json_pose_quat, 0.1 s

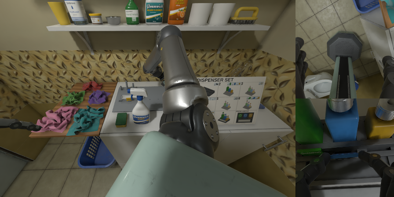R 212 -775 915, -64 -40 -66, -53 85 0, 46, tips 0 -33 145, 23 86 141, 0 30 146, -23 89 140. L 485 29 1132, 0 0 -100, 0 -100 0, 126, tips 0 76 145, 23 -74 147, 0 -74 147, -23 -74 147. Base. Head -61 42. Camera 96 -75 1409, 36 -64 -68, -87 -49 0
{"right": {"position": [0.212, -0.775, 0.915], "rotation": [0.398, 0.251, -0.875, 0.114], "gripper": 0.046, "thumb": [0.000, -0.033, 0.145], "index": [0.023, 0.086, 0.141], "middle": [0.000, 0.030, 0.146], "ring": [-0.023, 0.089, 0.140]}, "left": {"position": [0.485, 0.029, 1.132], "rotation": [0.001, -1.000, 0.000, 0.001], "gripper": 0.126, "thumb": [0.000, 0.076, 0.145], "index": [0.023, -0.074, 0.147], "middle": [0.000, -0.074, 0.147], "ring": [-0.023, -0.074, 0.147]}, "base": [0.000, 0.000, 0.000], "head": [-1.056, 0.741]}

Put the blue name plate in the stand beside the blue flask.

{"right": {"position": [0.207, -0.775, 0.913], "rotation": [0.398, 0.248, -0.873, 0.132], "gripper": 0.031, "thumb": [0.000, -0.028, 0.144], "middle": [0.000, 0.024, 0.145], "ring": [-0.023, 0.093, 0.137]}, "left": {"position": [0.484, 0.029, 1.132], "rotation": [0.001, -1.000, 0.000, 0.000]}}
